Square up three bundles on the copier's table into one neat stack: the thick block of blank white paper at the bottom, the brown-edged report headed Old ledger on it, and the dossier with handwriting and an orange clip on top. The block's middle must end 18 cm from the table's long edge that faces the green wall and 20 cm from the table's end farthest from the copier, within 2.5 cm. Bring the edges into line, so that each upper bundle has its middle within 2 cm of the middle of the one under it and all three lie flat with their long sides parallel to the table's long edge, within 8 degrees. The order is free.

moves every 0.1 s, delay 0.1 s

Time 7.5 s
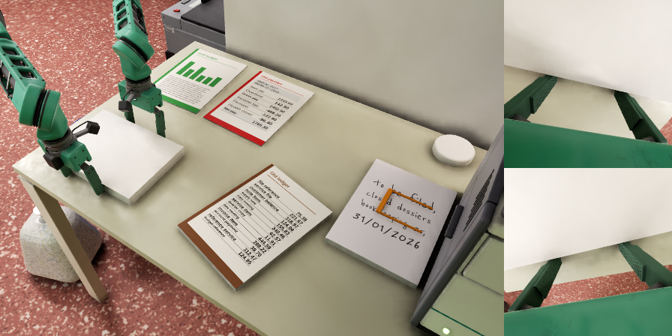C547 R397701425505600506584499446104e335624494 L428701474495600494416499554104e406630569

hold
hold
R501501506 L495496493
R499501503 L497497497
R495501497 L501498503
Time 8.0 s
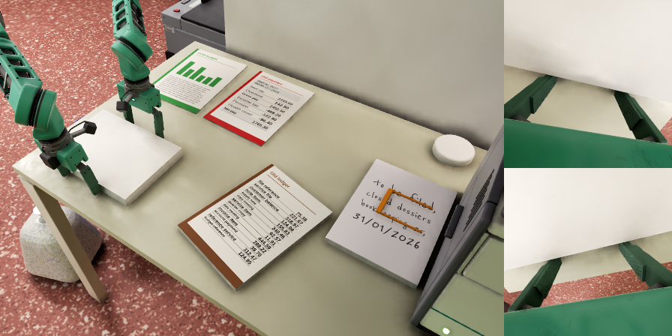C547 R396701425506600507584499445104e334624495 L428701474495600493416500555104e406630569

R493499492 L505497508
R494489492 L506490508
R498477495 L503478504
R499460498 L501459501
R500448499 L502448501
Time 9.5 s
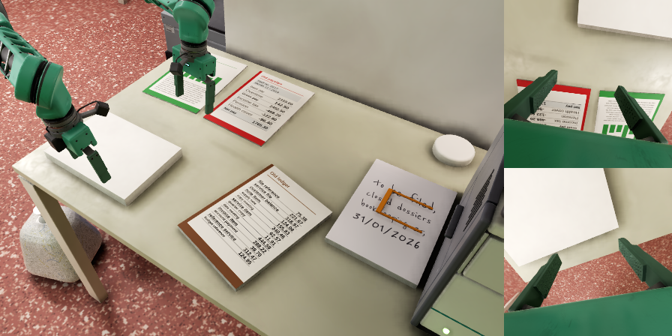C547 R413678416507599509575501434104e346616482 L468678477491599491425500567104e422621562

R513500496500503499500 L528500500
R507501498 L514501501
L504501501
L501500500
hold
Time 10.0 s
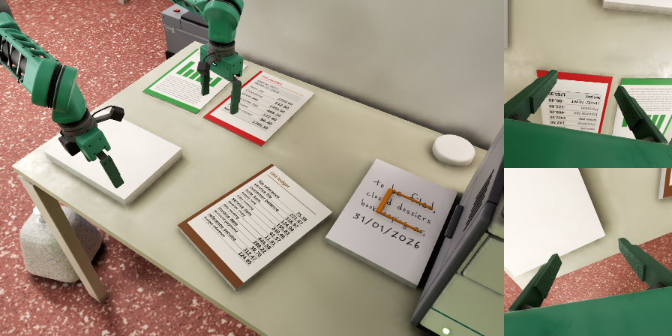C547 R419678414509599509571500430104e351615478 L482678477491599491428500570104e430616558

hold
hold
L499500500500501500500 B506501499
B516503498
B528504496
L503498498 B539505494
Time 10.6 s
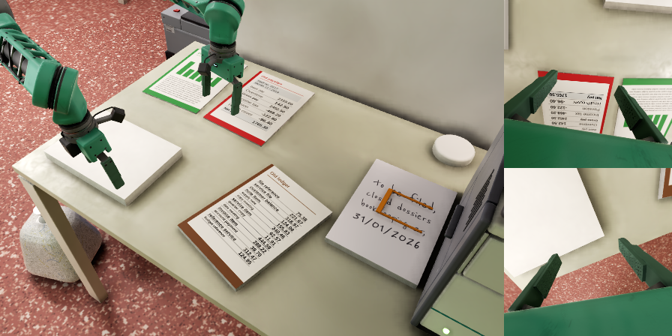C547 R421678412509599509571500430104e353615477 L483678476491599491429500571104e432616557

B548506492
B556507491
B562508491
B565509490
B565509490
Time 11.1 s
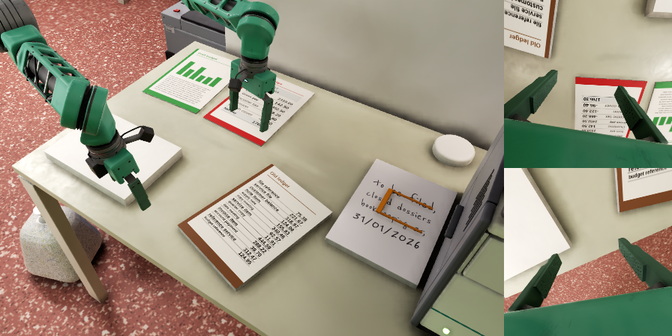C547 R440678396509599509569500428104e373615463 L504678458491599491431500573104e455616540

B565508490
B561508491
L499500500 B557507491
B549506492
B540505494
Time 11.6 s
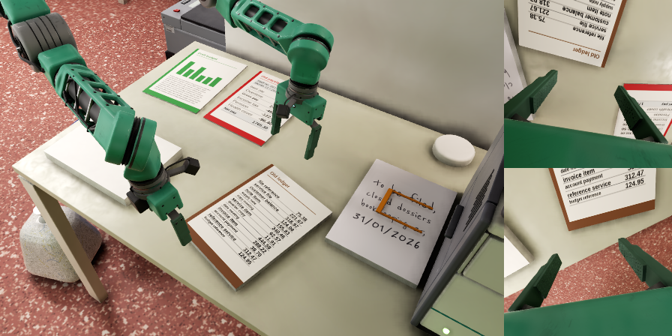C547 R464677375509599508566500425104e399615445 L530677434491599492434500575104e484616519

B530504495
B519503497
B508501499
hold
hold
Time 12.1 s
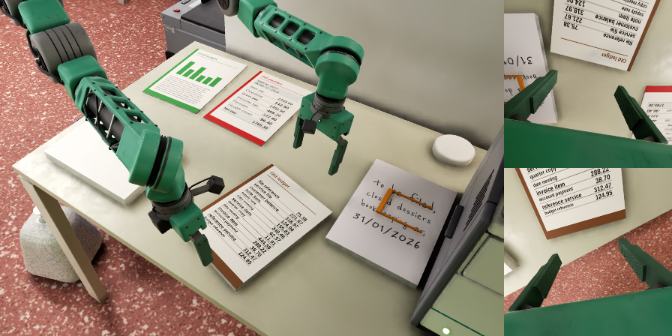C547 R473677366509599508565500424104e410615436 L541677424491599492435500576104e495616509

hold
hold
hold
hold
R500502500 L500502500
R501507500 L500506501
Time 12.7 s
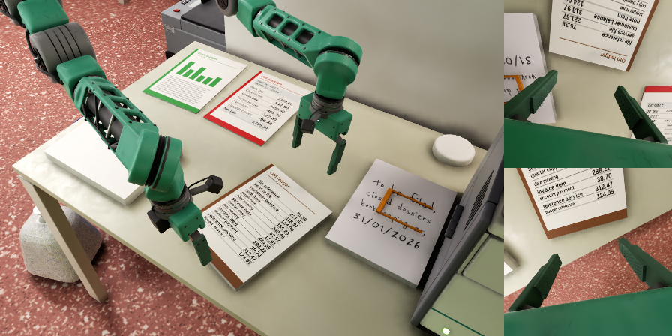C547 R473678366509599508565500424104e410615437 L540677424491599492435500576104e495616509

R501517501 L500517502
R502526501500499500500 L501527502500499500500
R501536501 L500536502
R501539500 L500539500
R499535500 L500536500
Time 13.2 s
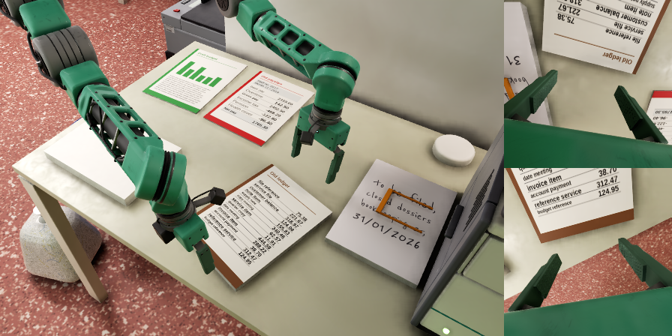C547 R473688366509599509566500425104e410617436 L540688425491599492434500575104e495617509

R500528500 L500527500
R501517500 L500516499
R502507501 L498508498
R506502505 L494502494
R511501510 L489501491
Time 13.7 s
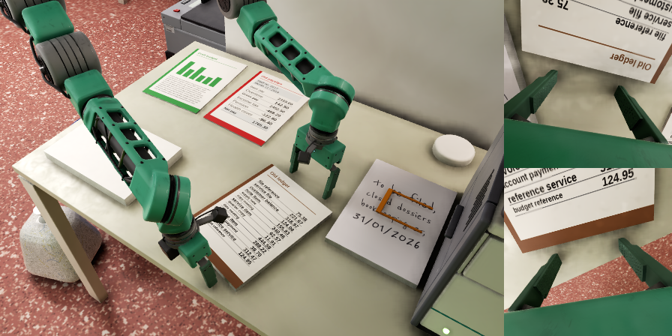C547 R474700367509599508566500425104e411619435 L540700424491599492434500575104e496617507

R512500512 L488499489
R510499509 L490498491
R508499507 L492498493
R508497507 L492496493
R508490507 L492489493
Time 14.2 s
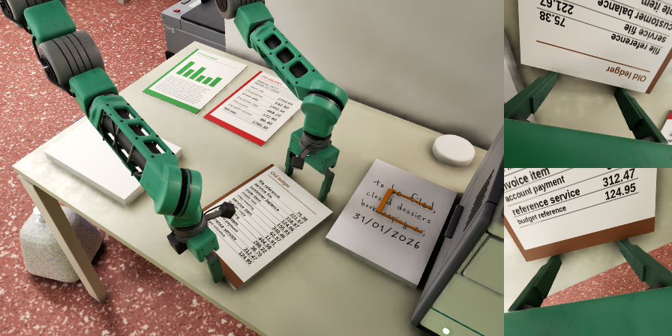C547 R477701369507600506566500425104e412619436 L537701422493600493434500575104e495616505

R508480507 L492480493
R509471506 L493469492
R509467506 L493465492
R508474506 L493472492
R508483506 L492482492
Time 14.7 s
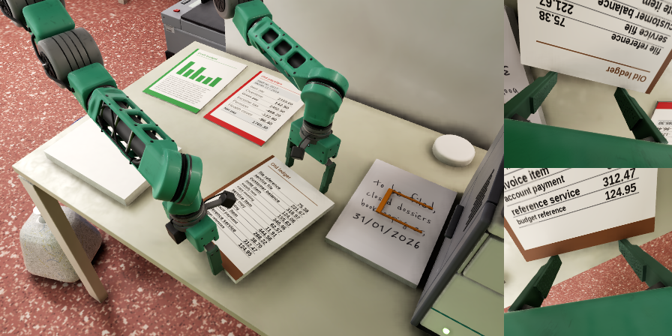C547 R477691370506600505566500425104e412618438 L537691422494600494434500575104e494617507

hold
L492494493
R508497507
hold
B499500499
B492498495
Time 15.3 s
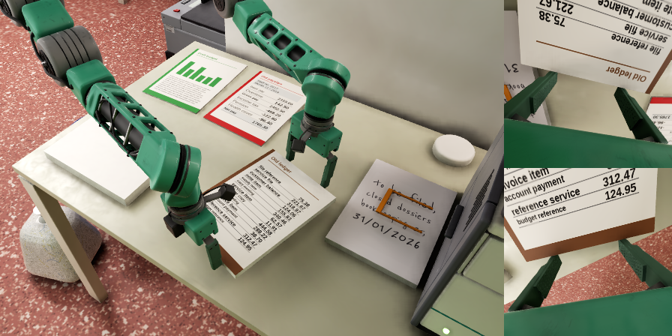C547 R476687370506600505566500425104e411617438 L537687422494600494434500575104e494616507

B480496487
B467494478
B455492470
B446490463
B441489459
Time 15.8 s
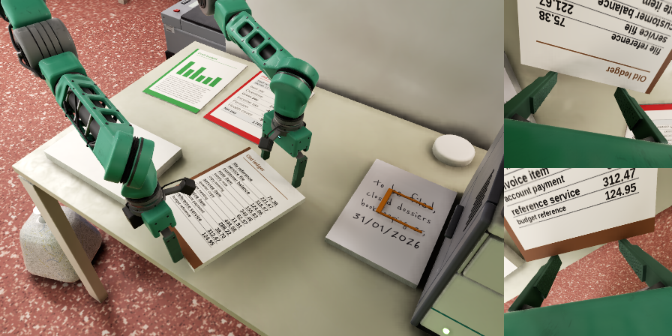C547 R453687375507600505560500420104e396617446 L517687423494600495440500580104e482616510

B439489458
B441489460
B446490463
B454492468
B466494476
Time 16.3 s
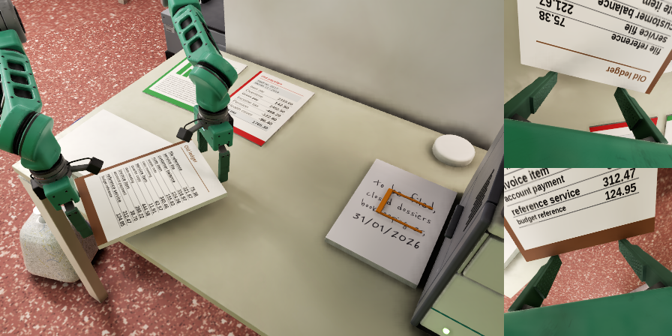C547 R406687391507600504547500412104e360618470 L476687429493600496453500588104e455616520

B479496486
hold
hold
hold
hold
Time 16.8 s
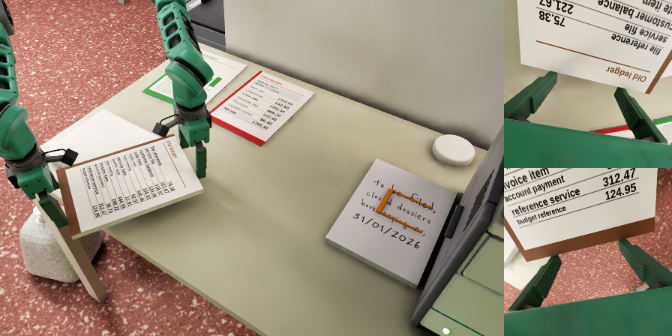C547 R396687396508600504544500410104e350618479 L467687431493600496456500590104e447616525

hold
hold
hold
R509497506502501496500 L490496495498501504500
R507497510502502496500 L490496495498503504500
R502497518502506496500 L490497495498506504500
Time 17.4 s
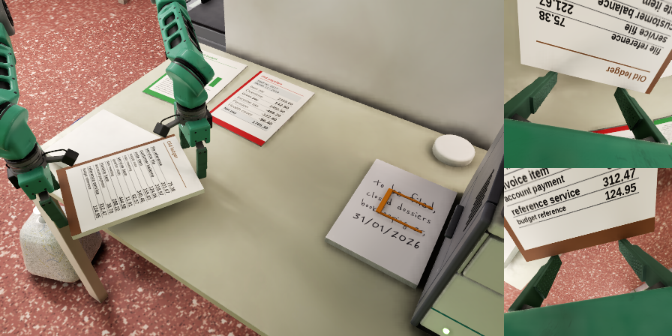C547 R395687396507600504544500410104e350618479 L467687431493600496456500590104e447616525

R498497528502510495500 L489497495498510505500
R494497539502514495500 L486498496498515505500
R492496545502517496500 L484498496499517504500
R491496548502518496500 L482498495499519504500
R493495548502519495500 L480499495499519505500
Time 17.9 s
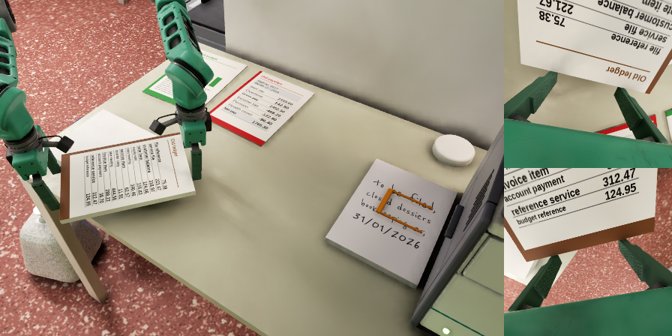C547 R389687411508600502525500403104e343624495 L466687431493600498475500597104e447615523

R495494548501519495500 L479500496499519505500
R496494548501519495500 L476500497500519505500
R498494547501519495500 L474501497500519505500
R500494545500518495500 L473501498500519505500
R502493545500519495500 L471501499501519505500
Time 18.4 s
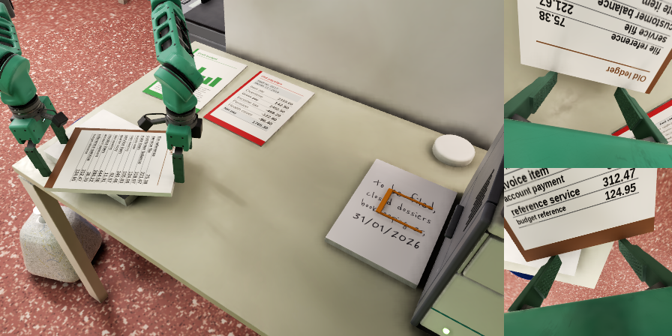C547 R382688436508600499491499400104e330626520 L461687429492600501509500600104e446612520

R502493544500519495500 L469502501501519505500
R504492542500518495500e472498530 L468502502501519505500e495499499
R506492539499518495500 L468502503501518505500
R507493533499516495500 L469502504502516504500
R508493526499513495500 L472503504502514504500
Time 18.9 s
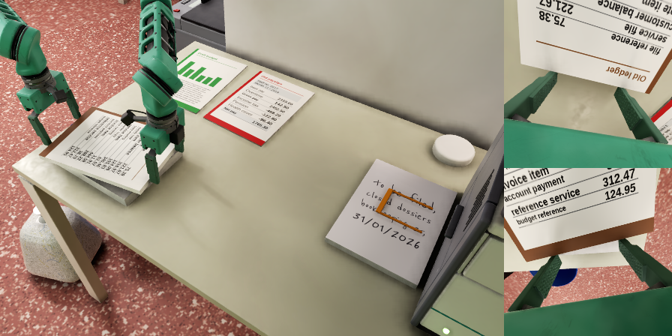C547 R379687461507600496457499410104e315624538 L451687427493600504543500590104e442610518

R509495514499509495500 L478505505502509505500
R509498505499505496500 L484507505502505505500
R509502498 L488511505
R509506494 L490514505502501504500
R509507493498500495500 L491514505
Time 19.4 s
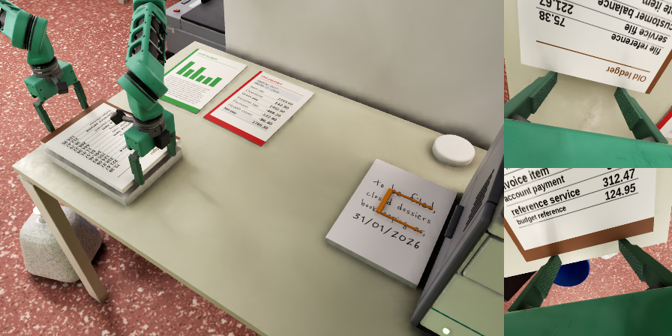C547 R378689472506600495444500417104e307622541 L445689427493600505556500583104e440610517

R509505493 L491513505
R509501493 L491509505
R510498493 L492506505
hold
R509496493
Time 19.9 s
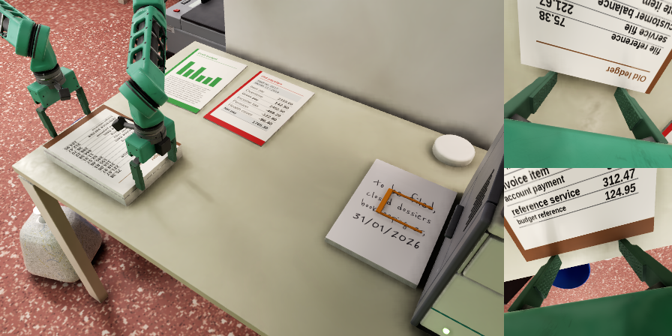C547 R378693472506600495444499417104e307622541 L445694427493600505556500583104e440610516

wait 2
R506497495 L495503505
R502499497 L499502502
R497500501 L504501499
R492499505 L509499495
R491494506e493504511 L509491495e505489491
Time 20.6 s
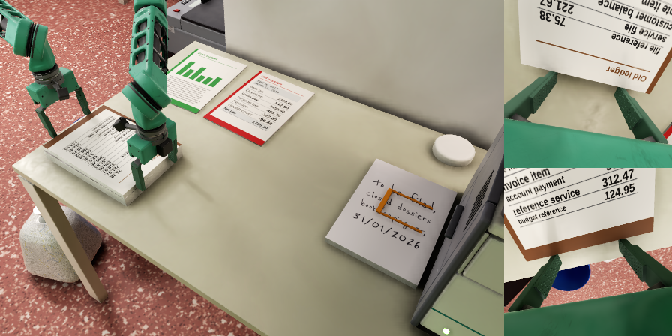C547 R378693472509599494444500417104e306622542 L445694427491599506556500583104e440608514

R496485502e496507507 L505483497e502497501
R500472500e499507502 L502472500e500501503
R500463499500499500500e501505499 L501463500e499502507
R504468493500497500500 L504468498499500499500e500500507
R508479487500493500500e515508489 L510480498498501498500e502499503
